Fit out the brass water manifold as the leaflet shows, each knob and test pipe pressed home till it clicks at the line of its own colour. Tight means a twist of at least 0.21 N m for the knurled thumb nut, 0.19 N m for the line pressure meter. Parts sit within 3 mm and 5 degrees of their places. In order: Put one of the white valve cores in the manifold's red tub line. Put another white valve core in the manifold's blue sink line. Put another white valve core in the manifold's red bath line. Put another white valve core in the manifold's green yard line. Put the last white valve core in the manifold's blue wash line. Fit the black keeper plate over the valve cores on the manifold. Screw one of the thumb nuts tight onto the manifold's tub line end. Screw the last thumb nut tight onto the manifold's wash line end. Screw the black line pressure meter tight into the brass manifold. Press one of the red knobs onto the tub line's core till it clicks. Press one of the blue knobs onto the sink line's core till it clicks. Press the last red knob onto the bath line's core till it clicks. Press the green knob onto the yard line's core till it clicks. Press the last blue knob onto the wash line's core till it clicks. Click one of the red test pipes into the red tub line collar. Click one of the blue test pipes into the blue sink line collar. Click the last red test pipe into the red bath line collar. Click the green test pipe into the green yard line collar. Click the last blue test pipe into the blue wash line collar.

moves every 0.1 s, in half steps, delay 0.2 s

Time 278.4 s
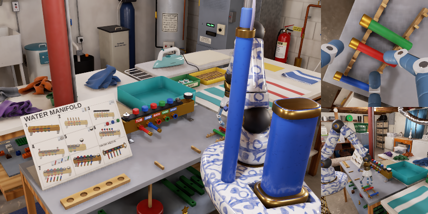C525 R589698634500600500439500579050t500446646i520512647m481512647e590572582

hold
hold
R502514501
R502530501
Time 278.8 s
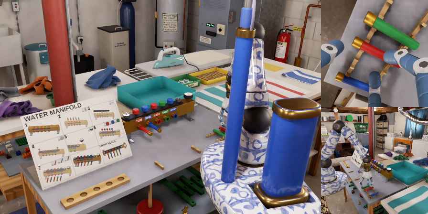C525 R590699634500600500439500579050t500446646i520512647m481512647e590573583

R501538503
R500538500502500501500
R500530500
R500524500
